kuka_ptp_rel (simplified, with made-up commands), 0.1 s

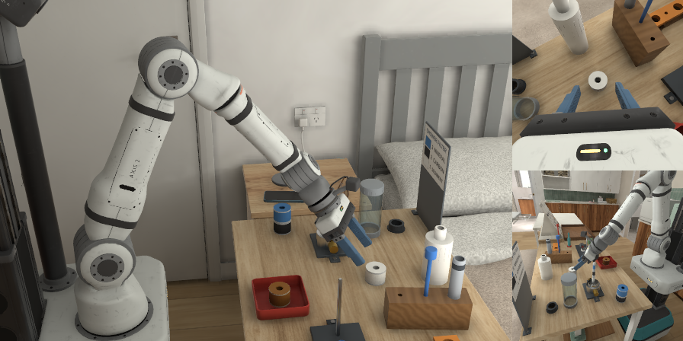R joints -9 19 122 -76 24 -73, 606 -3 852, 55 -32 -77, -51 -86 -1, 66. Torso joints 350. Camera 211 -1063 1612, 14 88 -45, 99 -17 -3

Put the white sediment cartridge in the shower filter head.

PTP_REL {A1 0.66, A2 1.72, A3 -0.74, A4 -2.25, A5 -0.62, A6 1.92}
